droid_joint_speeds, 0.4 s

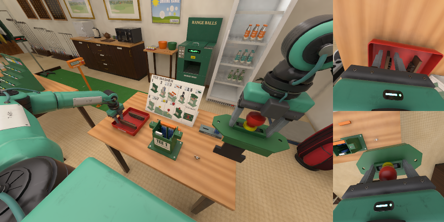R joints 120 34 -89 118 -61 93 -95, 420 -87 394, 0 0 -100, 1 -100 0, 80. L joints 96 81 -121 92 -90 66 -79, 490 599 40, 0 0 -100, 100 0 0, 34. Torso joints 645. Base. Head 26 42. Camera 131 38 642, 67 32 -67, 44 -90 0

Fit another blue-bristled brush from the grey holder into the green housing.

[0.00, 0.00, 0.00, 0.00, 0.00, 0.00, 0.00, 0.37, 0.26, 0.12, 0.30, 0.19, 0.00, 0.55, 0.85, 0.69, 0.000, 0.000, 0.000, 0.000, 0.00, 0.00]
